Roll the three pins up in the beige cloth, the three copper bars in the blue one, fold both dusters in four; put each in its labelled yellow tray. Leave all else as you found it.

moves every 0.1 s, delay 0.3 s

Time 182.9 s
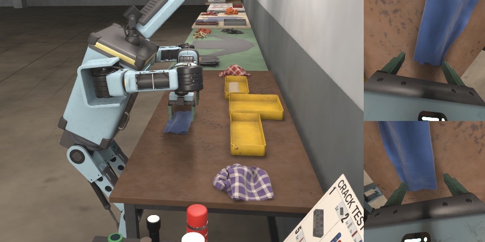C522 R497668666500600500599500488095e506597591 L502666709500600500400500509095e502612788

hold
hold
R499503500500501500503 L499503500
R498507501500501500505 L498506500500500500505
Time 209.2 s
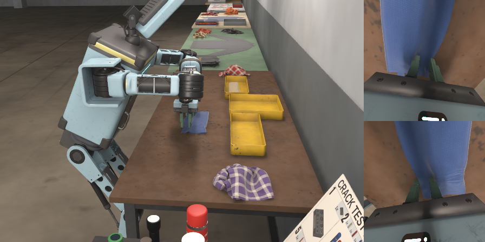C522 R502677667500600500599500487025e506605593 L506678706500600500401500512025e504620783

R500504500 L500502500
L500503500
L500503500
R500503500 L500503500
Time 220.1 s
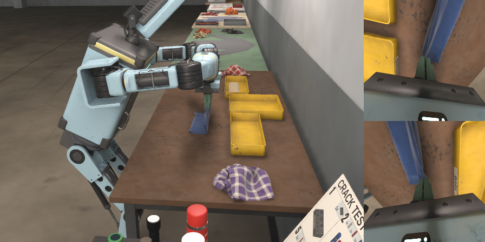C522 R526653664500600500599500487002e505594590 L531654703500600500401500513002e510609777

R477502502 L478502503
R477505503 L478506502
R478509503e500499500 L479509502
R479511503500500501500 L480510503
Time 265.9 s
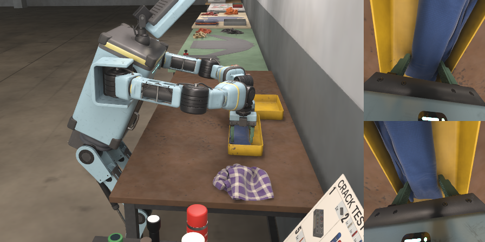C522 R562676623500600500599500488070e509610568 L566678661500600500401500512070e532622731

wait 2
R500498500 L500498500
R500496500 L500496500
R501494500 L500494500
R501493499 L500493500
R500492499 L500492500e501492501
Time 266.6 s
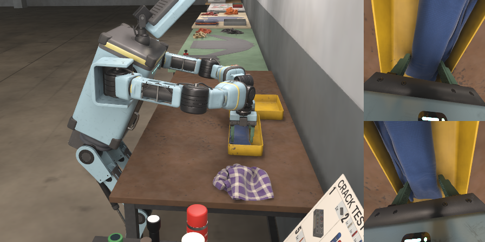C522 R562676623500600500599500488070e509610568 L566677661500600500401500512070e532622731

R500491500500500500484 L499492500500500500484
R499492500 L498491500
R497493501500500500461 L497493501500500500460
R495494501 L496494501500500500471
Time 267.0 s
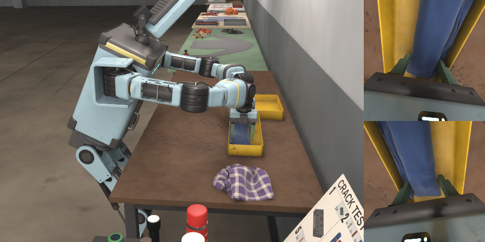C522 R562673623500600500599500488070e509608568 L566674661500600500401500512070e532620731

R493497501500500500470 L494497501500500500470
R493501501 L493501501
R494504502500500500497 L494505501500500500497
R496507501 L496507501
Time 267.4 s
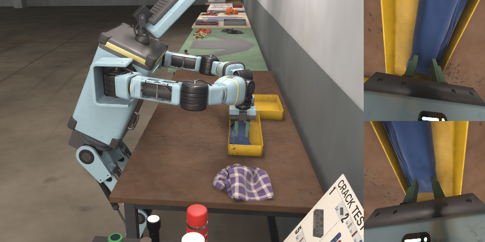C522 R561670623500600500599500488026e509607567 L565671661500600500401500512026e532618732

R497507500 L498507501
R499506500 L499506500
R500505500 L499505500
hold
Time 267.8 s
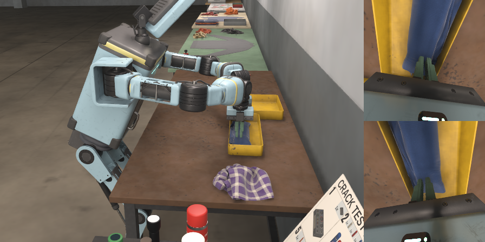C522 R559671624500600500599500488008e508607566 L562672661500600500401500512007e532620733

L500501500
hold
hold
hold
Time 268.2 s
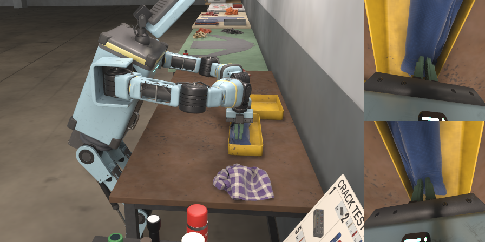C522 R558673623500600500599500488008e508608566 L562675662500600500401500512007e532621733

R500501500 L500501500
R500502500
R500503500 L500502500
L500502500
R500502500 L500503500
R500502500
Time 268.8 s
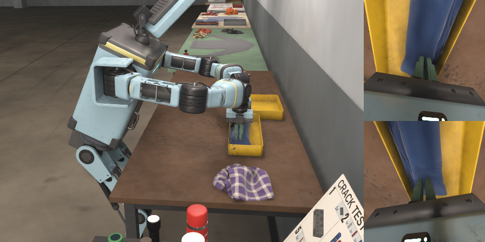C522 R558674623500600500599500488008e508608566 L562675661500600500401500512007e532621733

R500503500 L500503500
hold
hold
L501503500
R503503500 L503502500
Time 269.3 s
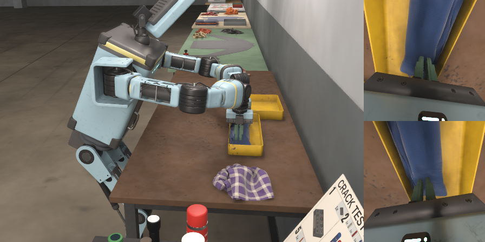C522 R558674623500600500599500488008e508609566 L562676661500600500401500512007e532621733

R506502499 L506502499
R507502499 L508502499
R508502499 L509502499
R508502499 L509502499
R508502498 L509502500
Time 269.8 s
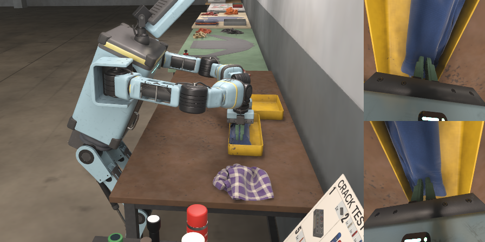C522 R560674623500600500599500488008e509609567 L563676661500600500401500512007e532621733

R508502498 L509502500
R509502499 L509502499
R509502499 L509502499
R509502499 L508502499
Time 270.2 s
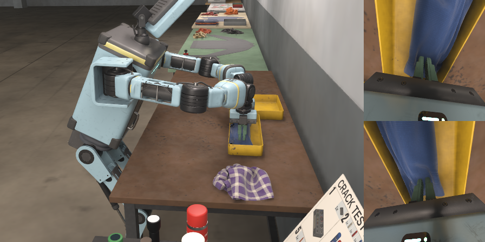C522 R562674623500600500599500488008e509609568 L566676661500600500401500512007e532621731

R508502498 L509502500
R508502498 L509501500
R509502498 L509502499
R509502498 L509502499
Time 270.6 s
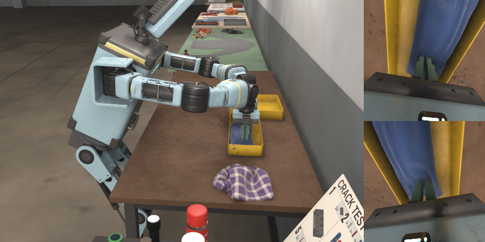C522 R565674623500600500599500488008e510609570 L569676660500600500401500512007e532621729

R508502499 L509502499
R508502499 L508502500
R506502499
L503502500
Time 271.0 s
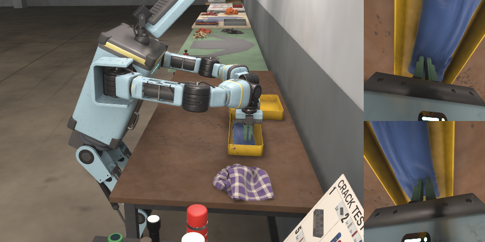C522 R568674622500600500599500488008e511610572 L572676660500600500401500512007e532620727

hold
hold
hold
R501499499 L501499501
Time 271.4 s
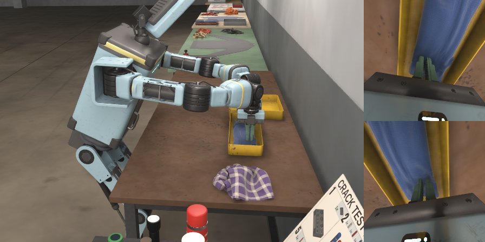C522 R570674622500600500599500488008e512610573 L574676660500600500401500512007e532620726

R501496499 L501496501
R499492500 L500492500500499500500
R496489500500500500509 L497489500500499500509
R493491500 L494490501
R490494501500500500517 L491494502500500500513
R488497501 L489497502
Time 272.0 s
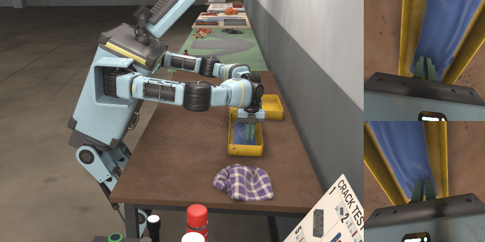C522 R570672622500600500599500488008e512609573 L574674660500600500401500512007e532619726

R487499501 L488499501
R487502501 L489501501
R489504501 L490504501
R491504501 L492505501
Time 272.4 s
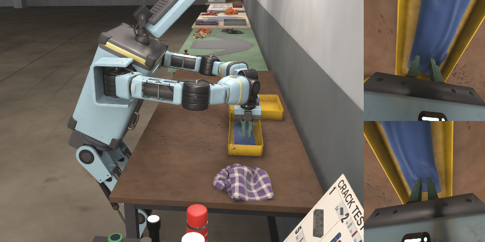C522 R566669623500600500599500488022e510607570 L570671661500600500401500511025e532618729

R494504501 L494504500
L497502500
R499501500
hold
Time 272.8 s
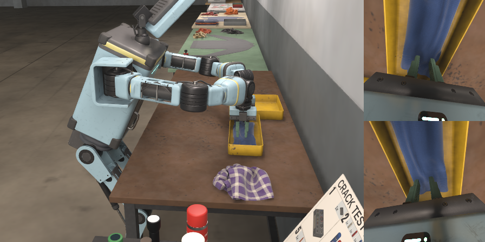C522 R561670623500600500599500488025e509608567 L566672661500600500401500511025e532620731

hold
R499505501 L500505500
R499510501 L499510500501501500500
L499508500
R500502500
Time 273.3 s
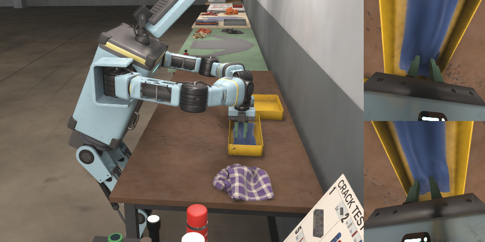C522 R560671623500600500599500488025e509608567 L565672661500600500401500511025e532620732

hold
hold
R500501500 L500501500
R500503500 L500502500
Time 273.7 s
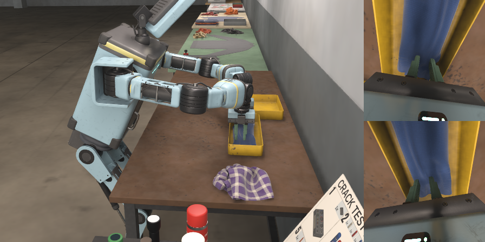C522 R560674623500600500599500488025e509609567 L565675661500600501401500512025e532622731

R500504500 L500504500
R500504500 L500504500
hold
L501504500
hold
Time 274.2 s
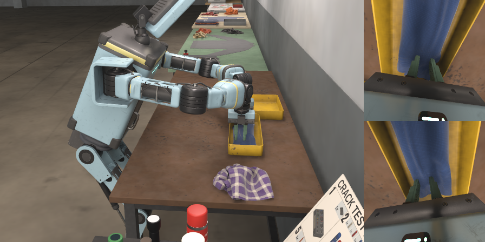C522 R560674623500600500599500488025e509609567 L565676661500600501401500512025e532622731

hold
R501504499501500500496 L502504500500500500495
R502504499501500500490 L503504500500500500490
R503505499500500500495
R504505499499500500497 L503504500500500500497
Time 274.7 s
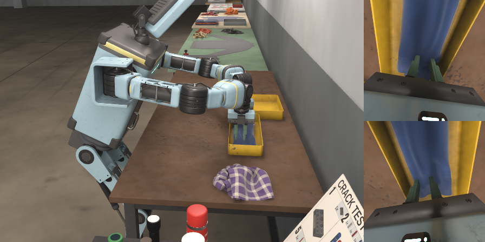C522 R560674623500600500599500488024e509609567 L565676661500600501401500512023e532622731

L504504500
R504505499500500500494 L504504500500500500496
R504505499 L504504500
R504504499500500500495 L504504500500500500495
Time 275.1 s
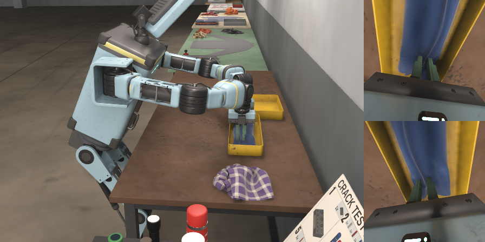C522 R561674623500600500599500488013e509610567 L565676661500600500401500512013e532622731

R504505499 L505504500
R503505499 L504504500
R503504499
hold
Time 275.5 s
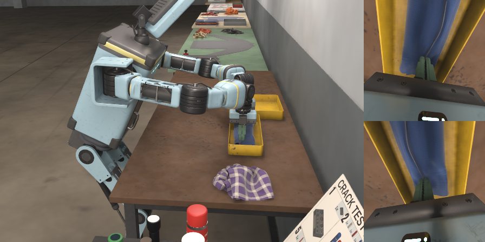C522 R562674623500600500599500488002e509610568 L566676661500600500401500512002e532622730

hold
L502504501
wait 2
R501502499 L502501501
R501499499 L502498501
R500494499 L501494500
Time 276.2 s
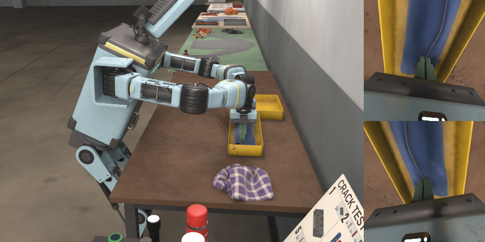C522 R562674623500600500599500488002e509610568 L567676661500600500401500512002e532622730

R499490499500500501500 L499489500
R497488500 L497487500
R495489501 L495489501
R493491501 L494491501500499500500
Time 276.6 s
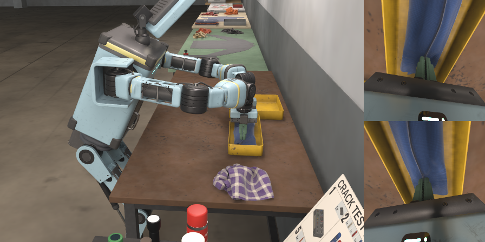C522 R563672623500600500599500488002e509609568 L567674661500600500401499512002e532621730

R491492501 L492492501
R490493501 L491493501500500500500
R489494502 L490494501
R488496502 L490497501
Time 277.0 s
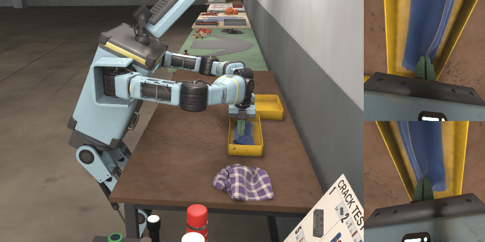C522 R560668623500600500599500488002e509607567 L565669661500600500401500511002e532619731

R488498502 L489498502
R488500501 L489500501
R488501501 L489500501
R490501501 L491501501
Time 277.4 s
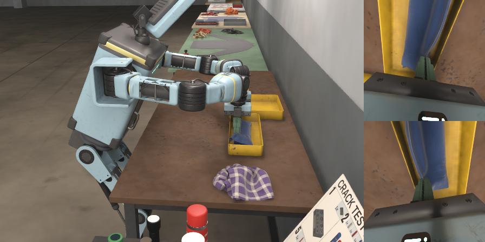C522 R555666624500600500599500488002e507606564 L561667662500600500401500512002e532619733

R492500502 L494500501
R496500501
L499500500
hold
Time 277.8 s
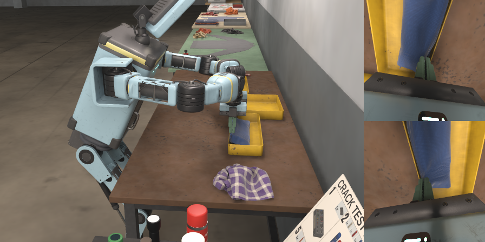C522 R551666624500600500599500488002e506606562 L557667662500600500401500512002e532620735

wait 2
R498500500 L499500500
R498500500500500500514 L498500500500500500514
R500500500 L500500500
R503500500 L503500500
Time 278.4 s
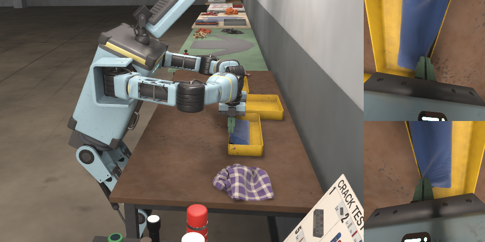C522 R550666624500600500599500488002e506606562 L556667662500600500401500512002e532620736

R503499500 L503499500
R502498500 L502498500
L501498500
R500499500 L500499500
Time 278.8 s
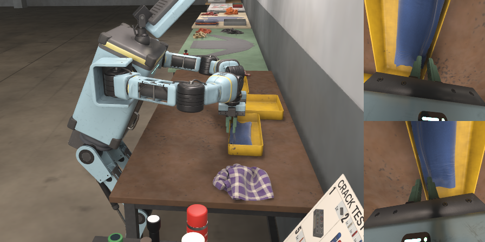C522 R550666624500600500599500488016e506606562 L556667662500600500401500512016e532620736

hold
hold
R501497500500500500503 L501497500500500500503
R502494499500500500511 L502494500500500500511
R505493496 L506493502
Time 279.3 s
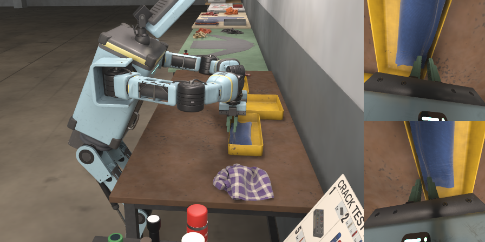C522 R551665624500600500599500488016e506605562 L557666662500600500401500512016e532620735

R508495493499500500515 L509495505500500500515
R511497491 L511498507
R511499491500500499515 L512500508500500500515
R511501490 L512501508
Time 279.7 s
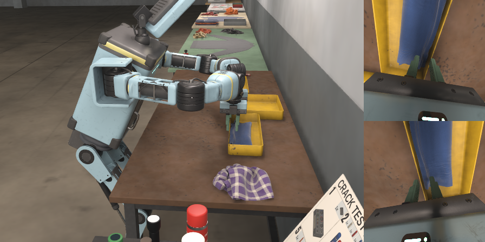C522 R552663624500600500599500488027e506604562 L558664662500600500401500512027e532618735

R510502490500500500513 L512501508500500499513
R510502490 L511503509
R509504490500500500510 L511504509500500500510e500497505
R508506490 L510507508
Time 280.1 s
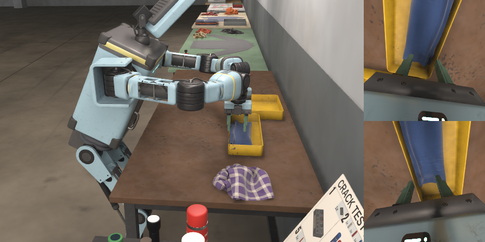C522 R556662620500600500599500488056e506604562 L563664666500600500401500512056e532618737

R507508491500500500505 L509507506500500500505
R506508493 L506507505
R504506495 L505506504
hold
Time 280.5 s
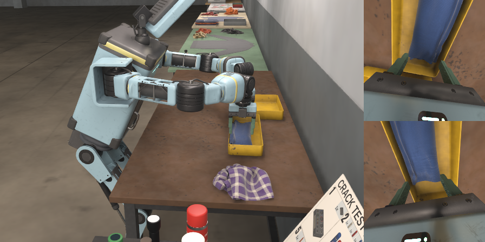C522 R560664615500600500599500488079e506605561 L568666669500600500401500512079e532617738

hold
R500500500
hold
R500501500
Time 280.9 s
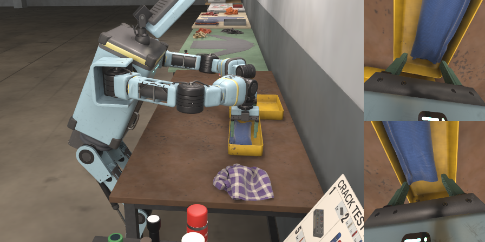C522 R562667613500600500599500488084e506606561 L570668671500600500401500512084e532618739

R500503499 L500503500
R500505499500500500503 L500506499500500500503
R501508498 L500509499
R501511497500500499504 L501511499
R500513497 L501512499
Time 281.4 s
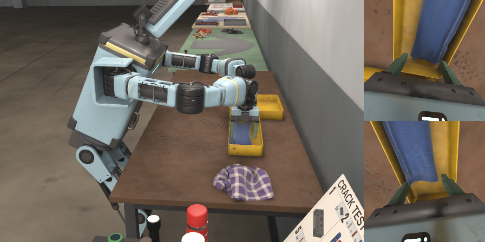C522 R562667613500600500599500488084e505607561 L570669671500600500401500512084e532618739

R500513498 L500512499
R500513499 L500512499
R500512500 L500512500
R500510500 L500510500
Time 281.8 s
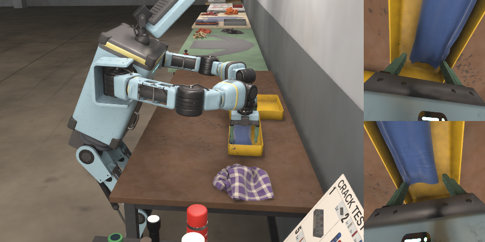C522 R562672612501600500599499488089e505609561 L570673670500600500401500512087e532621738

R500507500 L500507500
R500504500
hold
L501501500
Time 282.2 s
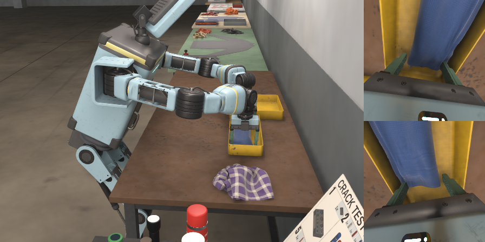C522 R563676612501600500599499488088e505611561 L570678670500600500401500512087e531623738

hold
L500501500
R499502501500500500484 L500501500500500500485
R497501501 L498501501
R495501501500500500470 L496501501499500500490
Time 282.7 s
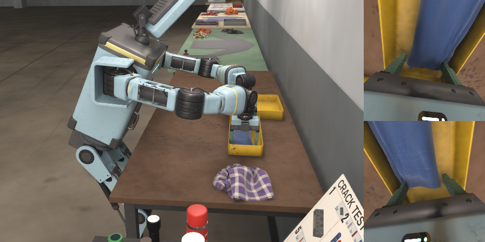C522 R562677612500600500599500488088e505612561 L570679670500600500401500512087e531623738

R495501500 L495501501499500500490
R496501500 L495501500500500500490
R497501500 L497501500500500499493
hold
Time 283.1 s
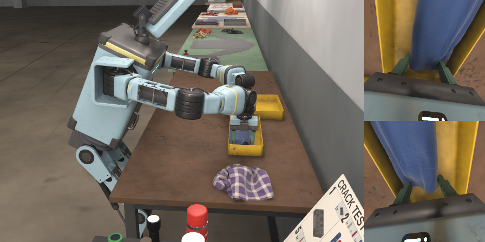C522 R561677612500600500599500488059e505612561 L569679671500600500401500512069e531624738

L500501500500500500500
R500501500500500500490 L500501500500500500490
R500501500500500500490 L500501500500500500490
R500501500500500500493 L501501500500500500495
